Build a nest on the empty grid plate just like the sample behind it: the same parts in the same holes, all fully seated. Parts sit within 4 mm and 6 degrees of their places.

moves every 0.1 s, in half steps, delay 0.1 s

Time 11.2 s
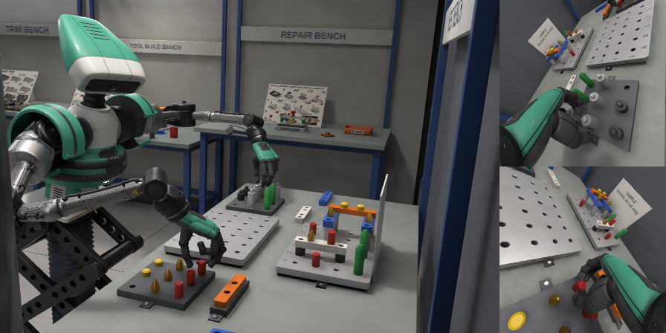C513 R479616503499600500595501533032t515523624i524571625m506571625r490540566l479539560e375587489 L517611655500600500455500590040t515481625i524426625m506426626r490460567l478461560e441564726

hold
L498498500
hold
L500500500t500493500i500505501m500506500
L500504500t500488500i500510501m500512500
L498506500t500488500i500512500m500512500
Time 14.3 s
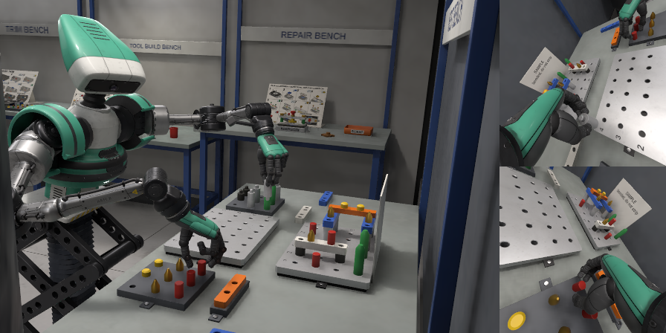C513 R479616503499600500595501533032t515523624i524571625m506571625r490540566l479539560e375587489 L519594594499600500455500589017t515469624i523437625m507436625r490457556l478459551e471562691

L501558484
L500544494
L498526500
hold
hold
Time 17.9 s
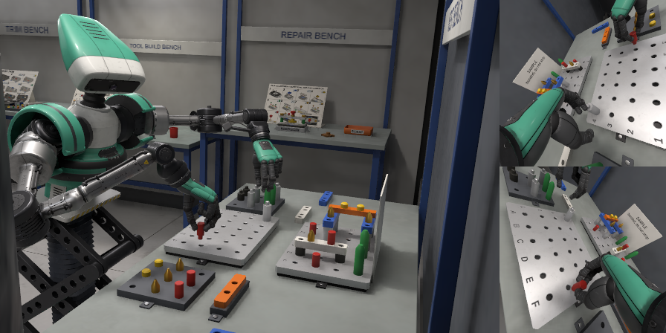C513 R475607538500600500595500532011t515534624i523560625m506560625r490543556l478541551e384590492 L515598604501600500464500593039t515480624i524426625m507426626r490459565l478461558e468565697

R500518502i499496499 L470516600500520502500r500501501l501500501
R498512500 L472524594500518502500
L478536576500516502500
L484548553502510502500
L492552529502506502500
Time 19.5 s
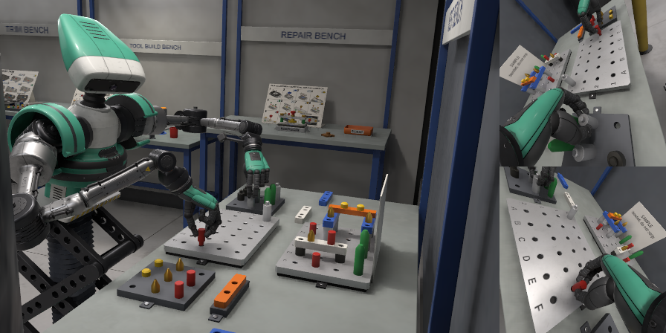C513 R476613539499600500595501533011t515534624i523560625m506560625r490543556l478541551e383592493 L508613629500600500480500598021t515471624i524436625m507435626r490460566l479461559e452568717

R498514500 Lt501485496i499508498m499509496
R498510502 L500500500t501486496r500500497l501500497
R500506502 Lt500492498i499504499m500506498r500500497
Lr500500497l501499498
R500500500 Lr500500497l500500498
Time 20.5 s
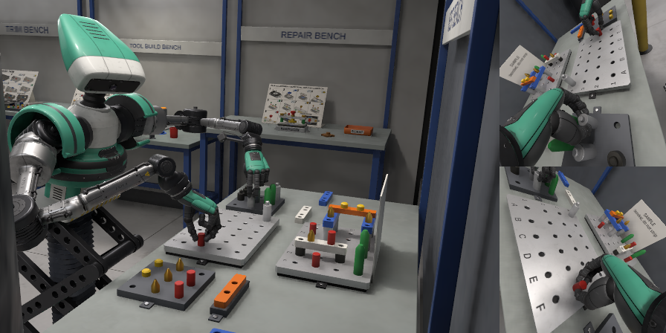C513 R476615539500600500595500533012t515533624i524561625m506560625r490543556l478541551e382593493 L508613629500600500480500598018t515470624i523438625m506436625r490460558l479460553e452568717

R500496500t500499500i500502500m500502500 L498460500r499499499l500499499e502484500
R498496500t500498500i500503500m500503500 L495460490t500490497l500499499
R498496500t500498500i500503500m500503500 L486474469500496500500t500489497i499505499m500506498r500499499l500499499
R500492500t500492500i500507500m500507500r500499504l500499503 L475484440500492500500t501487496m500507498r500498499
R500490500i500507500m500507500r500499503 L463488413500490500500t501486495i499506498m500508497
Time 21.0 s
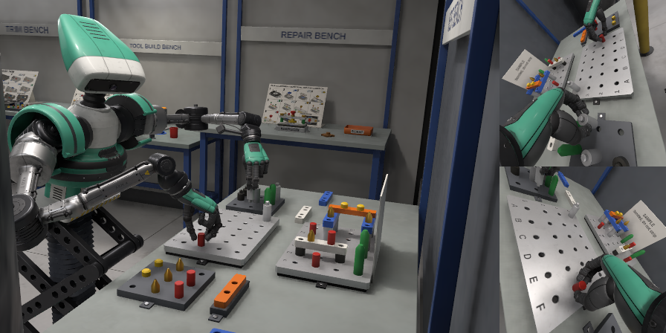C513 R476614539500600500595500533019t515530624i524564625m506564625r490543556l478541551e382593493 L506605625500600500478500598018t515470624i523438625m506436625r490458556l478458551e454566716

R500482500r500498507l501498506 L458486400500488500500t501485496i499508498m500509497
R498470500r500499504l500499504e506486494 L458488400500488500500
R499462488r500500504l500500502 L463490415498490500500
R499464466500502500500r500500502l500500502 L471494436498492500500e527492462
R499474440500504500500r500500502 L483502461
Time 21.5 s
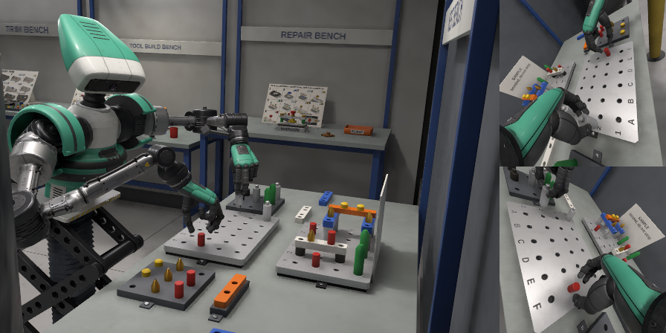C513 R476608538500600500595500533032t515524624i524570625m506570625r490541563l478540556e384590492 L497603602499600500469500595017t515469624i523438625m506436625r490457556l478458551e463567705

R497482415500506500500r500500502 L491514481500498498500
R496492401500508500500r500500502l501500502 L496520496
R494496395500508500500
R494500395500508500500r500499501 L500504502
R494502395500508500500
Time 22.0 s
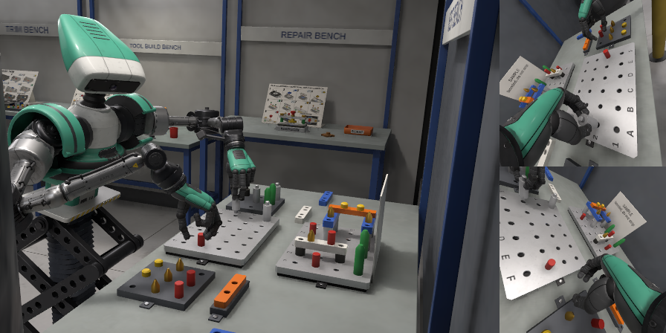C513 R475605515500600500596500527032t515523624i524570625m506571625r490541566l479539559e376585489 L496606599500600500468500595017t515469624i523438625m506436625r490457556l478458551e465567702

R496508399500508500500
R496516403498508500500
R496528421498508500500
R496542446
R498544472500502500500 L500498500
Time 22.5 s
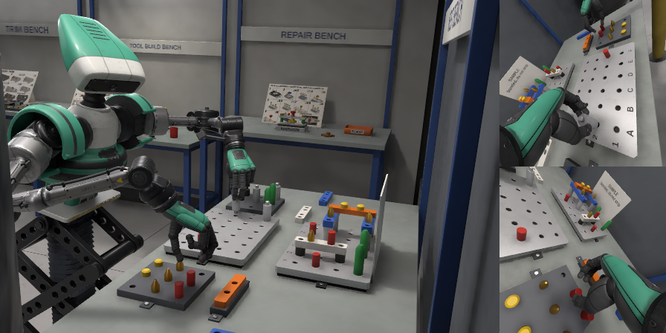C513 R474609492500600500598500521032t515523624i524570625m506571625r490540566l479539560e370582487 L496606599500600500468500595017t515469624i523438625m506436625r490457556l478458551e465567702

R499538490
R500524498
hold
hold
hold
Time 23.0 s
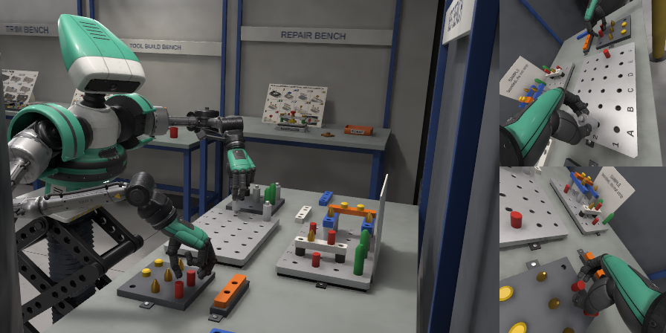C513 R474616490500600500598500520032t515523624i524570625m506571625r490540566l479539560e369583488 L496606599500600500468500595017t515469624i523438625m506436625r490457556l478458551e465567702

R500504502t500502500i500498500m500498500 L498502500
R502508500t500508500i500492500m500492500 L498506498
R502510500t500511500i500489500m500488500 L498510500
Rt500506500i500494500m500495500 L498512500
Rt501505499i500498499m500498499r500500499l500500499 L498514500
Rt501510497i499496499m500497498r500500497l500500497 L500514500
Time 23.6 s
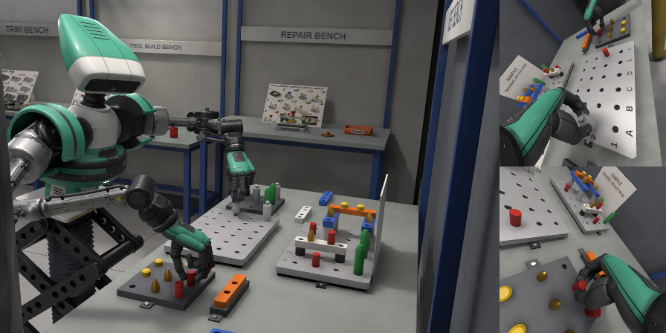C513 R475618490500600500598500520015t515532624i524562625m506562625r490540566l479539559e369584488 L495608599500600500468500595017t515469624i523438625m506436625r490457556l478458551e465568702

Rt502513496i499494498m500494498 L500512500
Rt501509497m500496498r500500497l501500497 L500510500
Ri499493498m500495499r500500497l501501498
Rr500500497l501501498
Rm500496499r500500497l500500498
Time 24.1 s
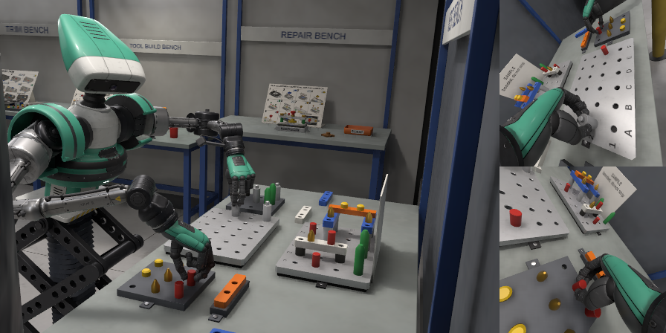C513 R475618490500600500598500520011t515534623i524561625m506560625r490540562l479540555e369584488 L495611598500600500468500595017t515469624i523438625m506436625r490457556l478458551e465569702

Rr500500497l500500498
hold
R500494500i499495498r500501498l500501498 Lt500492498i500504499m500504499
R500484500 Lt501500500i500501500m500501500
R500468502 L500498500t500501500i500499500m500499500
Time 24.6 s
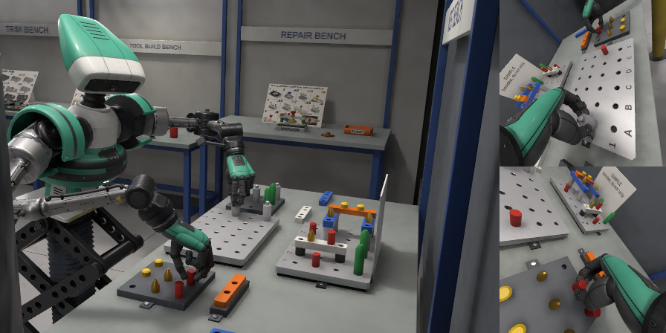C513 R475617490500600500598500520011t515534623i524561625m506560625r491540558l479541552e369584488 L495610598500600500468500595018t515470624i524438625m506436626r490457556l478458551e465569702

R500456502r499501499l500501499 L500496500t500501500i499498500m500498500
R501446514 Lt500502500i500497500m500497500
R503444538 L500496502t500502500i500497500m500497500
R505450569r500501499 L500494502t500508500i500491500m500493500r500502503l501502502
R507466595 L500490502m500493500r500503504l500501503
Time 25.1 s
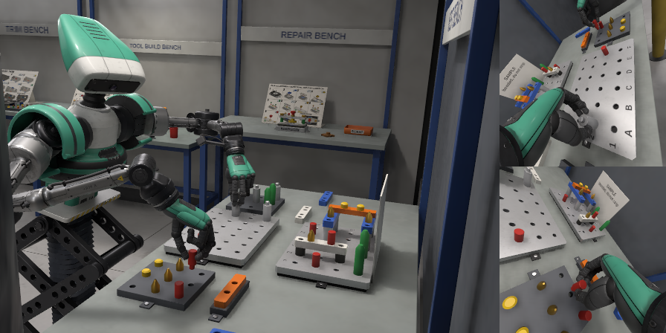C513 R475606495500600500598500520011t515534623i524561625m506560625r490541557l478542551e371582488 L495610598500600500468500595025t515473624i524434625m506432626r490457556l478458551e465568702

R507480609t501511497i499494498m500495497r500501499e526506504 L500478500t500506500i500493500r500502506l500502506
R507488613t501513496i499493498r500501499 L500462500
R507492613t501514496i499492498m500494497 L507450517l500500502
R507496615 L516452545500504500500r500500502l501500502
R507494615 L530464577500506500500r500500502
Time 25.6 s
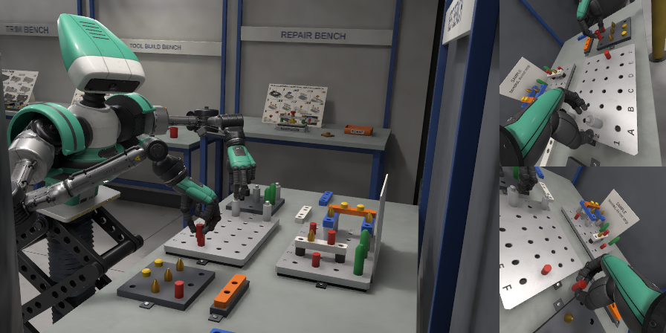C513 R476602522500600500598500520011t515534624i524561625m506560624r490543556l478542551e379584489 L496602600500600500468500595039t515480624i524426625m506426626r490460562l478460557e465566703

R507494615 L540480599500508500500r500500502l501501502
R507496615 L544496608500508502500r500500502
R507496613 L544506608500510502500r500500502l500500501
R507494613 L542514604500510500500
R507494613 L540520599500508500500
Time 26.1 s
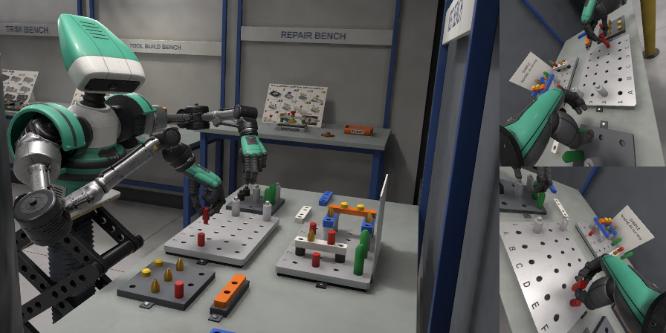C513 R478601550500600500598500520011t515534624i524561625m506560624r490543556l478542551e394590496 L506599625500600500475500597039t515480624i524426625m506426626r490460566l479461559e455565715

R507496613t502511497i498494498m499495498 L535532585502506500500
R507498613t502513496i498493498m499494498 L527546564502506500500
R507502609t502511497m500495498 L515552537
R508510603t502510497i499494498m500496498 L507544517
R505522587t501509497e548504548 L500528504
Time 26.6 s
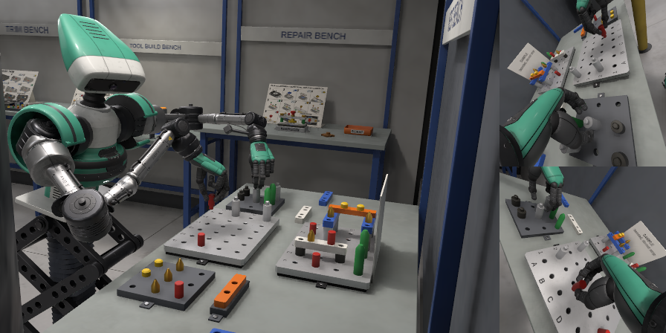C513 R480601581499600500598501520011t515534624i523561625m506559624r490543556l478542551e416594512 L512610642500600500480500598039t515480624i524426625m506426626r490460566l479461560e448567721

R503538564e525510534 Le500494502
R501544538t501510497
R499538516 L500496498
R498526504
R500512500
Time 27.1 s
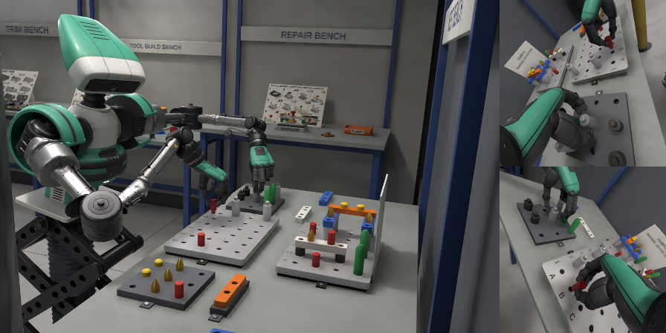C513 R481609590499600500598501520011t515534624i523561625m506559624r490543556l478542551e419596517 L512612642500600500480500598039t515480624i524426625m506426626r490460566l479461560e448566721

hold
hold
R498500500498500500500
hold
R500498500
L500500500t500497500i500503500m500504499
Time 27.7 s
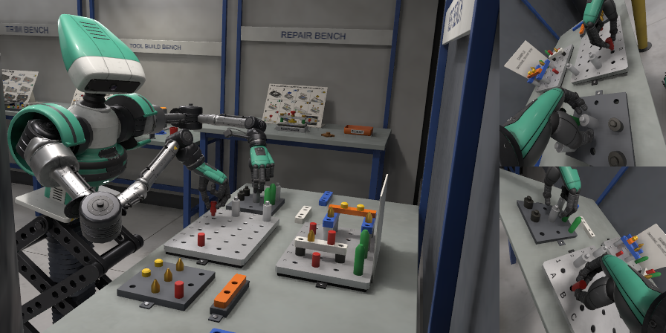C513 R480610590500600500598500520011t515534624i523561625m506559624r490543556l478542551e419597517 L512612642500600500480500598039t515480624i524426625m506426626r490460566l479461560e448566721

R502502500502500498500 L500504500t500492500i500508500m500509499
R500506500 L500508502t500488500i500512500m500512500
R500510500 L500508502t500499500i500501500m500501500
R500512500 Lt501494498i500503499m500503499r500500499l500500499
R500514500 L500502500t501488496i499505498m500506497r500500497l501500497
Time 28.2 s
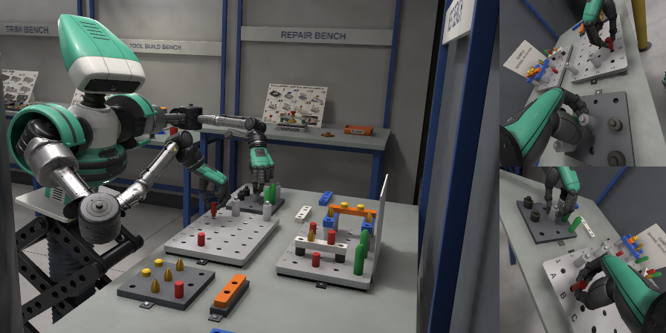C513 R481611590500600501598500520011t515534624i523561625m506559624r490543556l478542551e418598517 L512613642500600500480500598022t515472625i524435626m506435626r490460566l479461560e448566721

R500514500 Lt501483495i499509498m500509497
R500512500 Lt501485496i499508498m500508497r500500497
R498512500 Lr500500497l501500497
Lt501489497i499505499m500507498
Lt500492498i499504499m500505498r500500497
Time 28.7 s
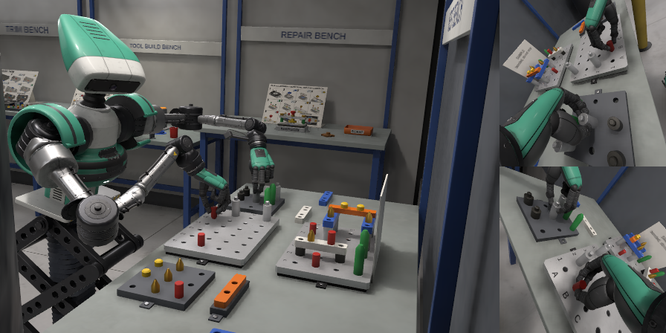C513 R481615590500600501598500520011t515534624i523561625m506559624r490543556l478542551e417599516 L513613642500600500480500598017t516469623i524436625m506436625r490460562l479461555e448566721

R500500500 Lr500500497l500500498
Ll500500498
Lr500499497
Rt500505499i500497499m500498500 Lt501491498l500499499
R498496500t499500500i500499500m500500501
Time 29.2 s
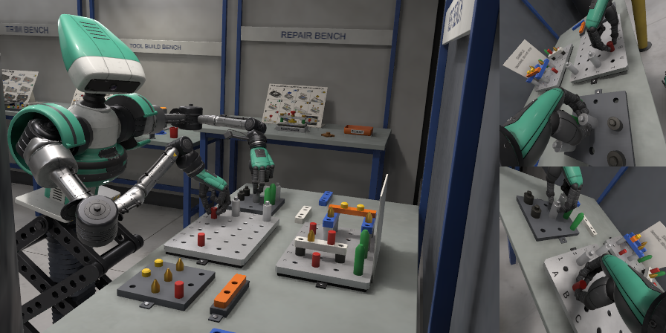C513 R481615590500600501598500520012t515534624i523561625m506560624r490543556l478542551e417599516 L513613642500600500480500598018t515469624i523436625m507436625r490459557l479460552e448566721

Rt500499500i500501500m500501500 L498494500
R500496500t500499500i500502500m500502499 L498484500r499499499l500499499
R500496500t501498500i500503500m500502499 L500468500
R500494500t501497500i500503500m500503500 L500452500
R500492500t501492500i500507500m500508501r500500503l500498502 L495440486t500490497i500504499r500498499l500499499
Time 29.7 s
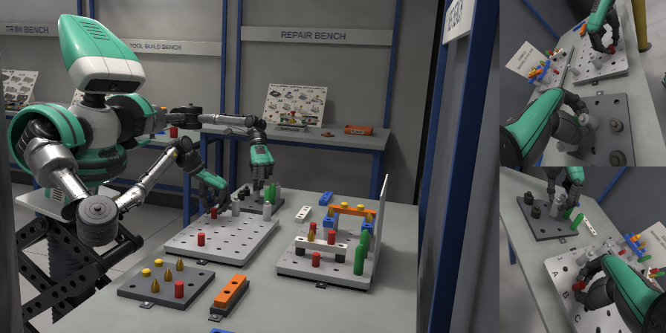C513 R481614590500600501598500520018t515531624i524564625m506562624r490543556l478542551e417599516 L512608642500600500480500598018t516469624i523436625m507436625r490458556l478459551e448565721

R500490500t500493500r500499504l501498503 L483434461500498500500t500489497i500505499m499506498
R500482500r500498507l500498506 L473438432500496500500t500487496
R498468498m501502500 L465448409500496500500t501485495i499506498m499507497
R497460484t500499500i500501500r500501503 L460460399500494500500m500508497
R495464459500498500500m500501500r500500502l501500502 L456468394500494500500i499507498m500509497e544490455
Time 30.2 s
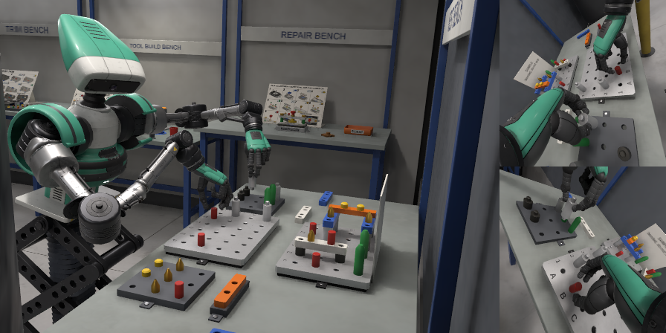C513 R481610590500600501598499520031t515524624i524570625m506570625r490541563l478539557e418598517 L507595628500600500477500597017t515468623i524437625m505436625r490457556l478458550e453564717

R492474427r500500502 L456470394498494500500t501486496e544486449
R490486403500496500500r500499503l501500502 L456472392498494500500e547486440
R487494389r500499501 L456476392500494500500e547488434
R487498385500496502500r500499501l500500501 L458482394500494500500e546488427
R487500385500496502500 L460492399e540490427
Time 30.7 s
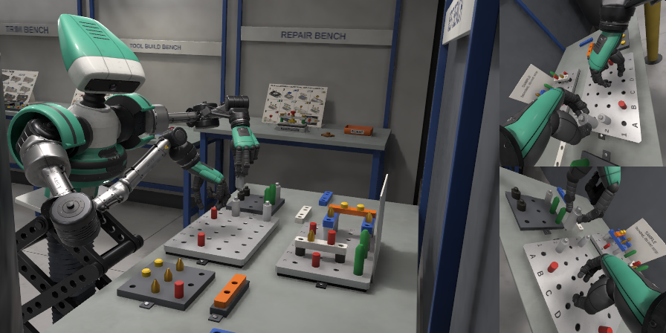C513 R479605569501600501597499522032t515524624i524571625m506571625r490540566l479539559e408594505 L497589601500600501472499596017t515468624i524437625m506436625r490457556l478458550e465561704

R489498385500496500500 L462500403498494500500e534492426
R487500385500496500500 L463520411e527498432
R487500385 L468538421498496500500
R487500385500496502500 L477558442500496500500
R489500387 L487568465
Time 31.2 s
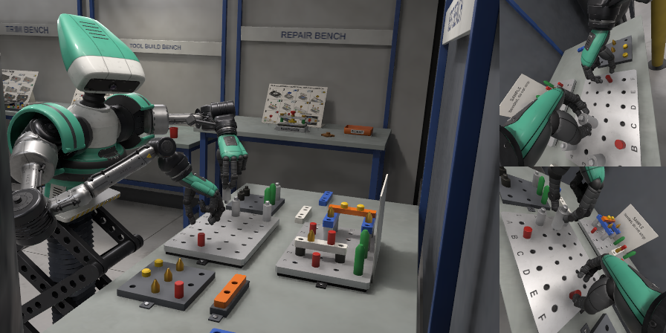C513 R476605540500600500597500526032t515524624i524571625m506571625r490540566l479539560e388589493 L488593578500600500468500595017t515468624i524437625m506436625r490457556l478458550e473560686

R489498387500496500500 L493564485
R487498387 L496548496
R487498385500496500500 L498528500
R487500385500496500500 L500512502
R487500385500496500500
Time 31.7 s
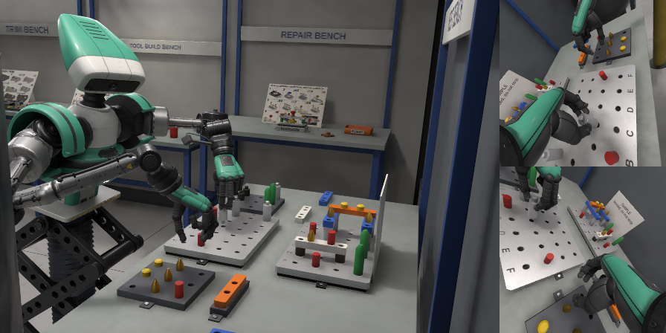C513 R473605511500600501596500529032t515524624i524571625m506571625r490540566l479539560e373582488 L487606575500600500467500594017t515468624i524437625m506436625r490457556l478458550e474566682

R487502387
R489506391498496500500
R488514395
R489526411
R493540435500498502500
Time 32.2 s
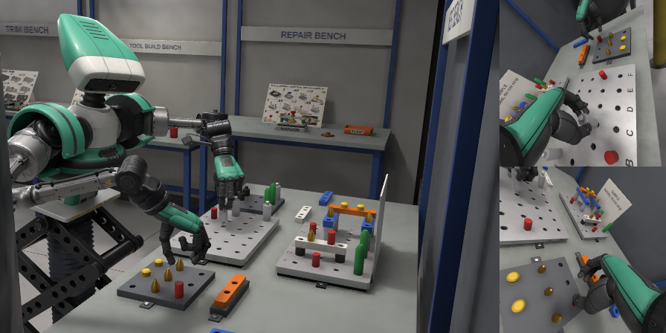C513 R470607484500600500595500532032t515524624i524571625m506571625r490540566l479539560e368579487 L487606575500600500467500594017t515468624i524437625m506436625r490457556l478458550e474566683

R497546462e500508502
R497542484e496502500
R498528496498500500500
hold
hold
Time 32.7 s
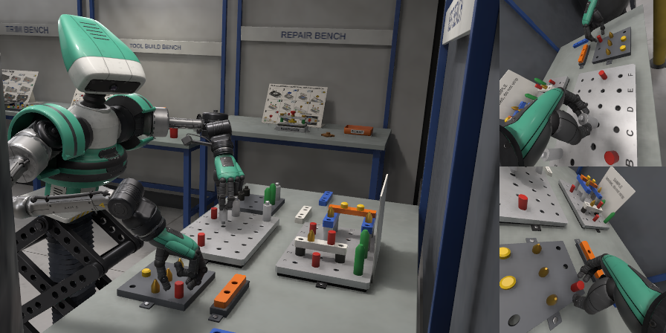C513 R470616477499600500594501533032t515524624i524571625m506571625r490540566l479539560e368580487 L487606575500600500467500594017t515468624i524437625m506436625r490457556l478458550e474566683

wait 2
L500502500
L500506500
L500510500
L500512500
L500514500
